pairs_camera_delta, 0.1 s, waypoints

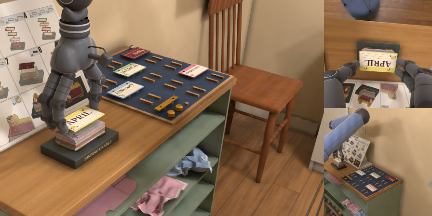R -186 10 949, -7 89 46, -51 36 -78, 95, tips 0 -60 177, 15 58 178, -15 57 178. Camera 1346, 7 -88 -46

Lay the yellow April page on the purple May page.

position x=+1 y=+1 z=+1 rotation rx=+0.2 ry=+0.6 rz=+0.3 grip=-15 thumb thumb_x=+0 thumb_y=+9 thumb_z=+0 index index_x=+0 index_y=-7 index_z=+0 middle middle_x=+0 middle_y=-7 middle_z=+0
